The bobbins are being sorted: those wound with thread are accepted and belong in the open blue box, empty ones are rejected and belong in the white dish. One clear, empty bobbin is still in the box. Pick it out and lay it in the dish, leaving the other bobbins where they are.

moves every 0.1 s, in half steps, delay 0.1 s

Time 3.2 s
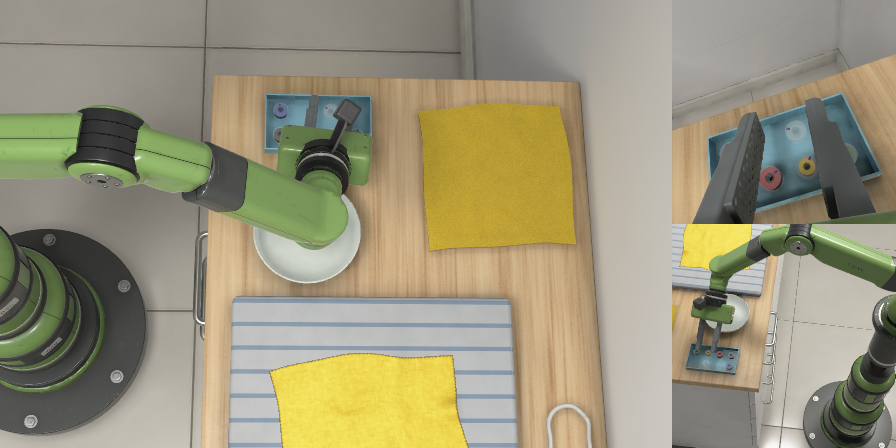C573 R516812389507555583600500491032

R502502502500500500500
hold
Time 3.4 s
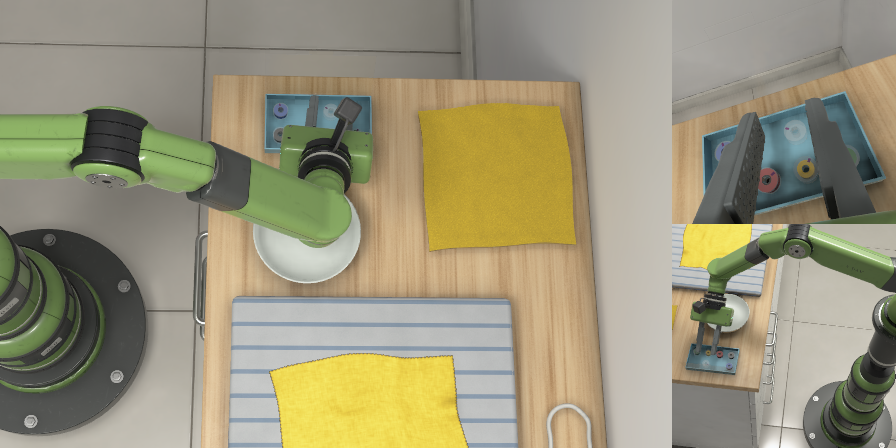C573 R516813389507555583600500491032

hold
R502516508
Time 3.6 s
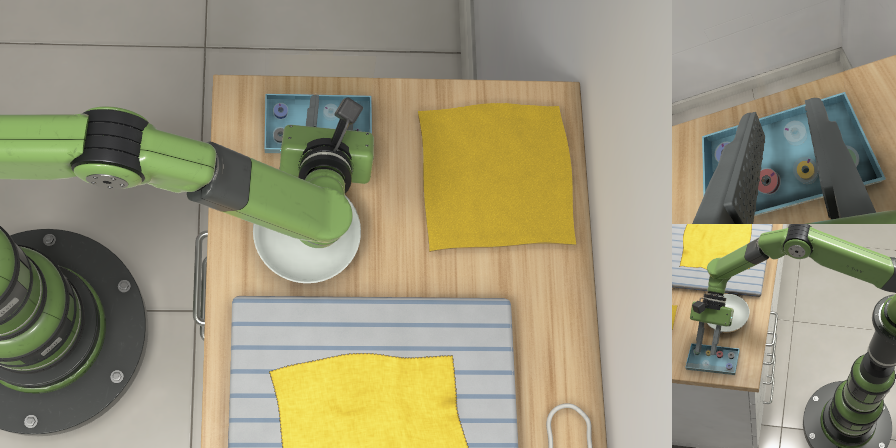C573 R516812389507555583600500491032

R503534514
R503542518
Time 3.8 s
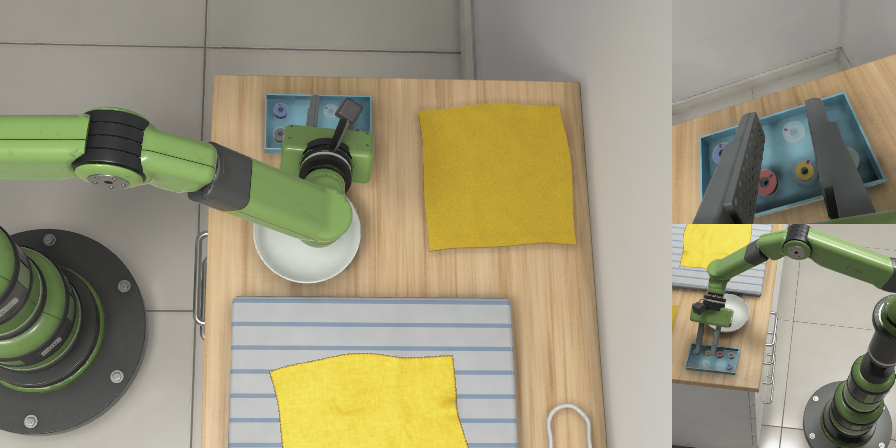C573 R517814390507555583600500491032

R503540516
R501534512
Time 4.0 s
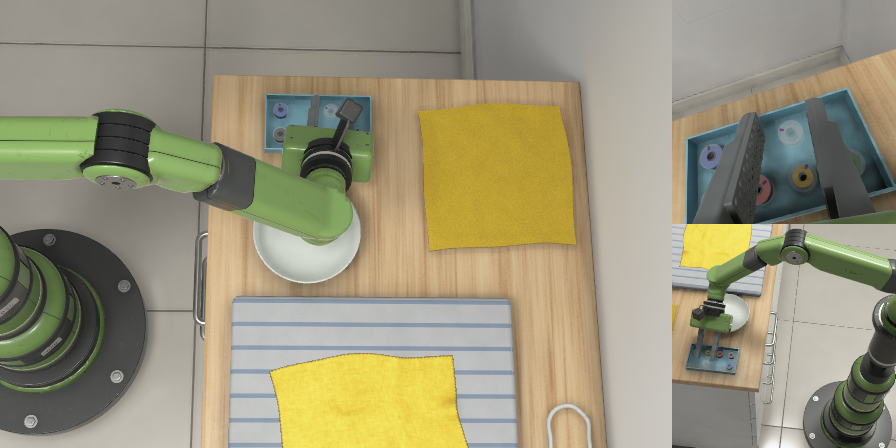C573 R517820392507555583600500491032

R500528508
R500516504
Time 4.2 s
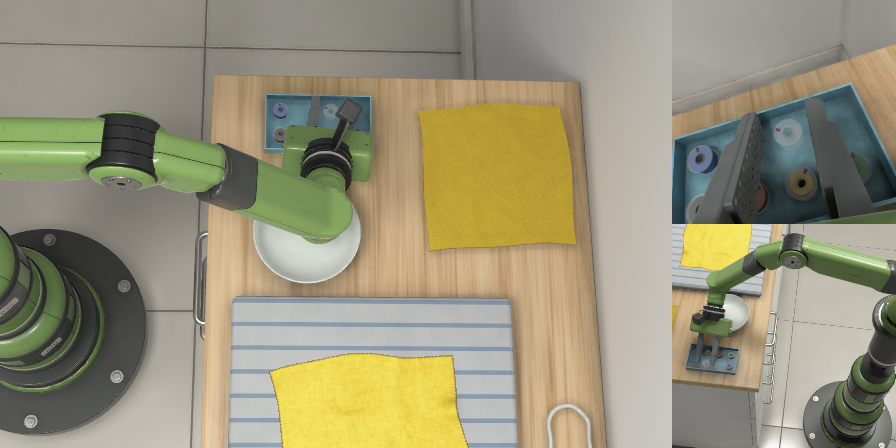C573 R517822393507555583600500491032

hold
hold
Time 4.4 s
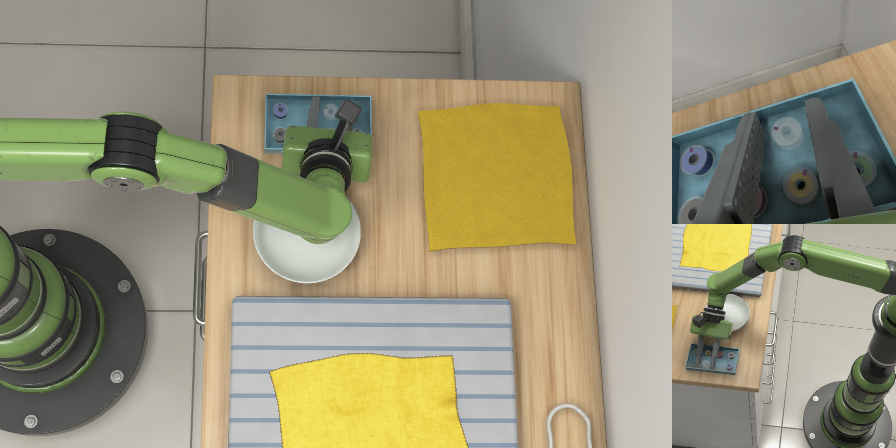C573 R517823394507555583600500491032

hold
R500500500500500500468
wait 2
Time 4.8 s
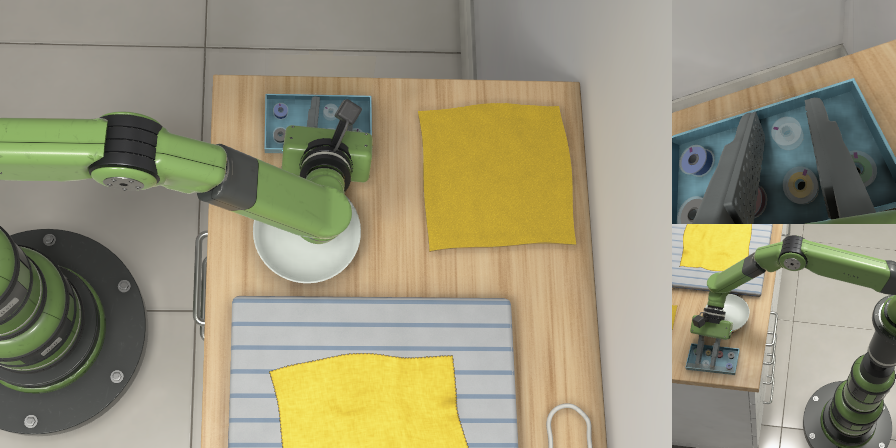C573 R517823394507555583600500491029

hold
hold
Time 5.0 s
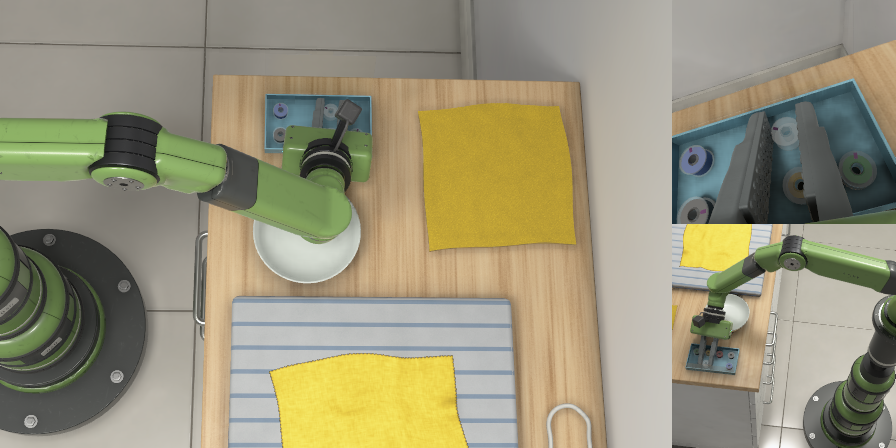C573 R517823394507555583600500491019

hold
R500490498
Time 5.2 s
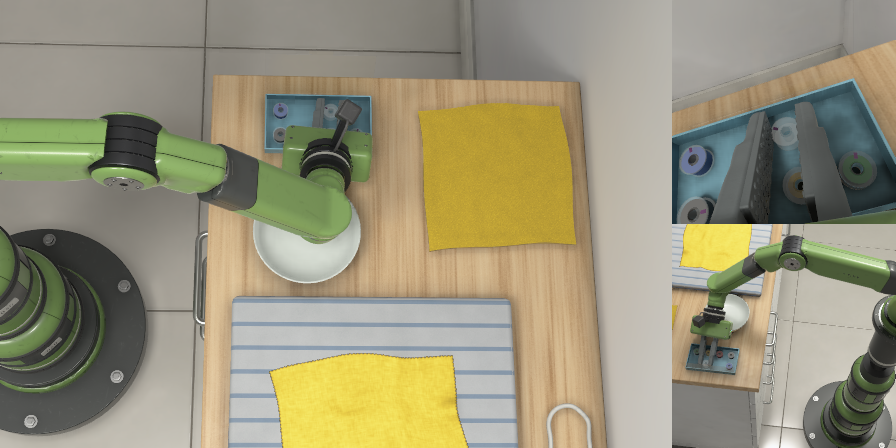C573 R517823394507555583600500491018

R498474494
R495456476500506500500
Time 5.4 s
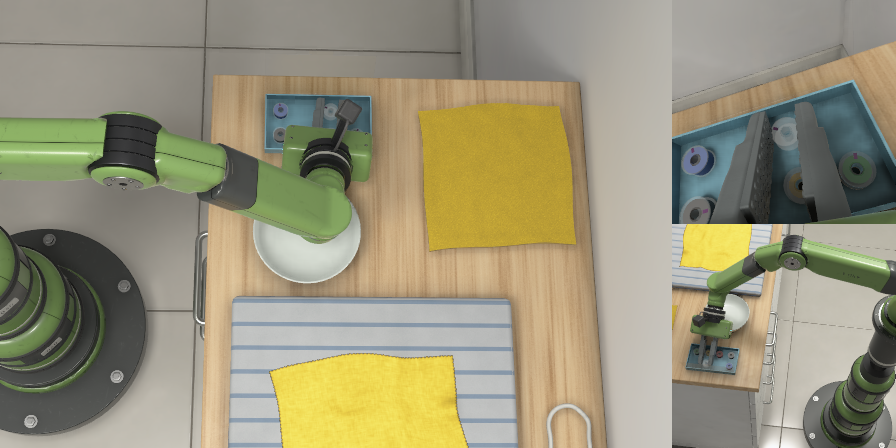C573 R517822393507555583600500491018

R490442454500516500500
R485442429500526500500
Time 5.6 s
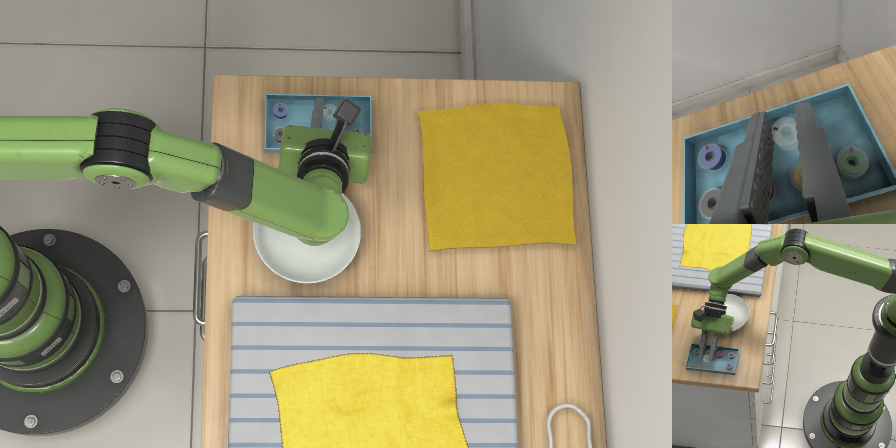C573 R516817390510555583599500488018

R482454409500532500500
R479470397500536500500
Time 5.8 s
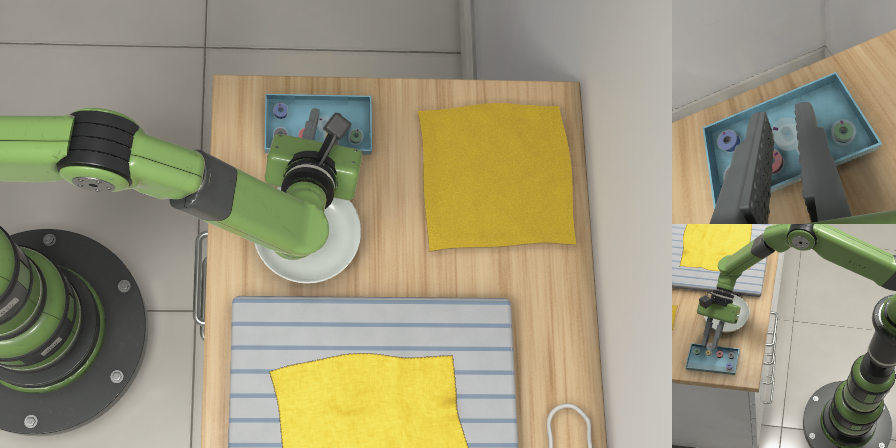C573 R515811382519555581598500478018

R479480391500538502500
R479492393500538502500
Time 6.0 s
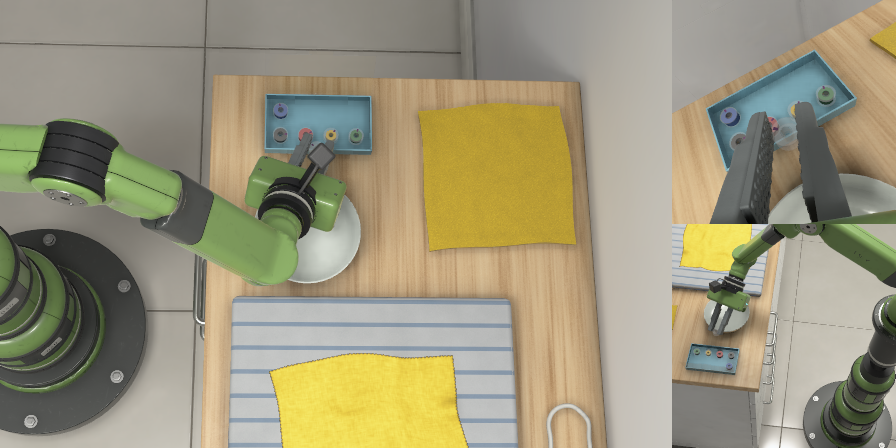C573 R512809372529555578594500465018

R479500395500538500500
R480510403500538500500
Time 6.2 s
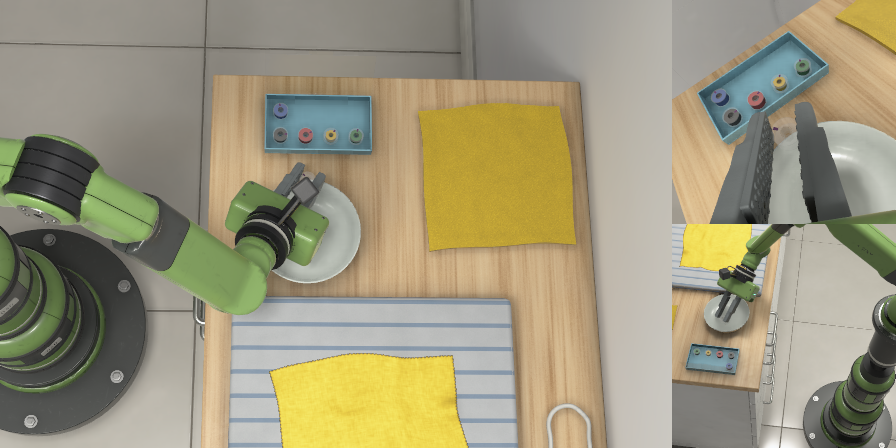C573 R510808361539555574588500453018

R484520417498536500500
R491526438498532500500
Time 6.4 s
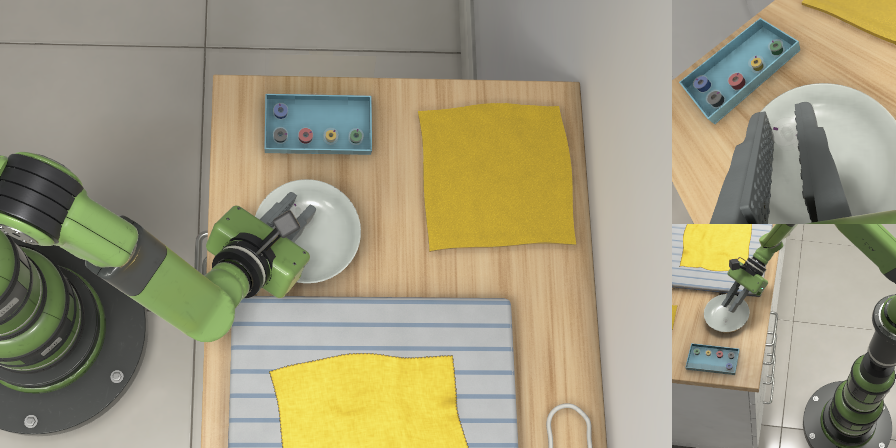C573 R507810349551555566579500439018

R496528460500526500500
R499524482500516502500
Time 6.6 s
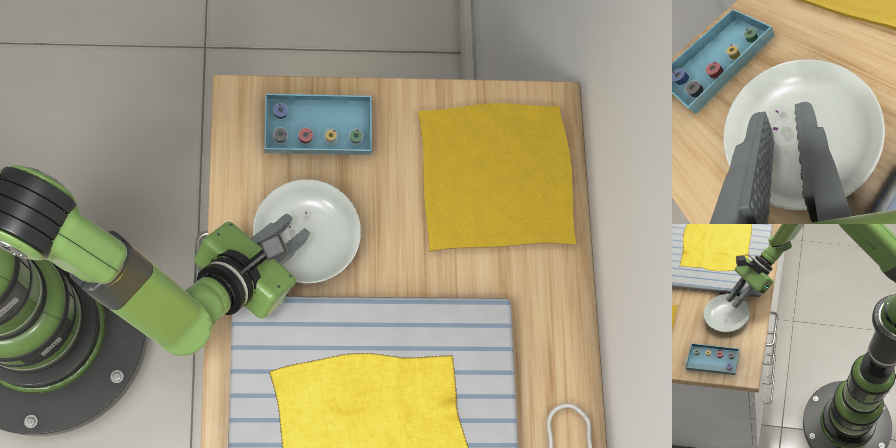C573 R507812345556555562574500433018

hold
R500504500
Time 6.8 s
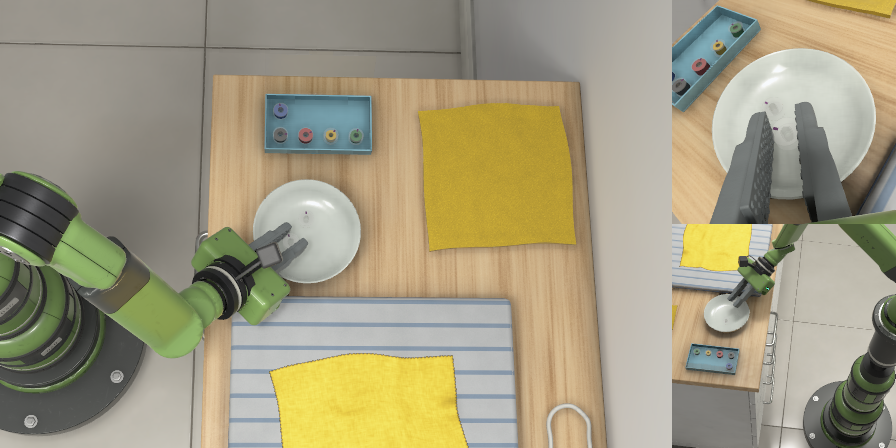C573 R507814344559555559571500429018

hold
hold
R504512504
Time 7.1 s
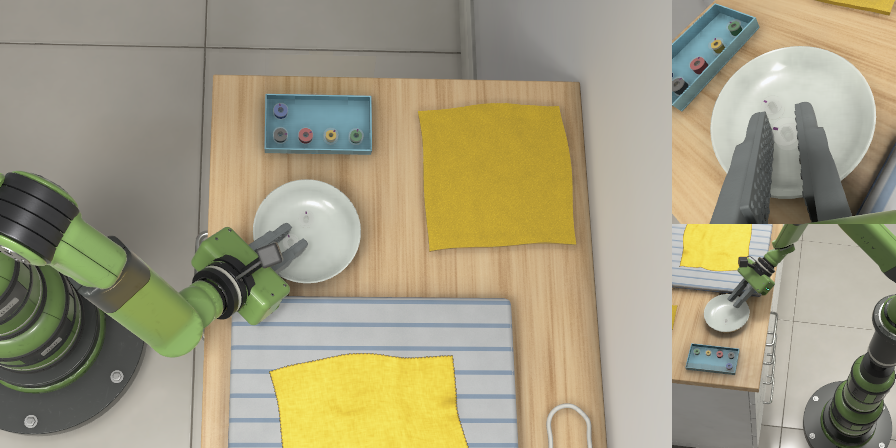C573 R507814344559555559571500429018

R506526506
R506534506
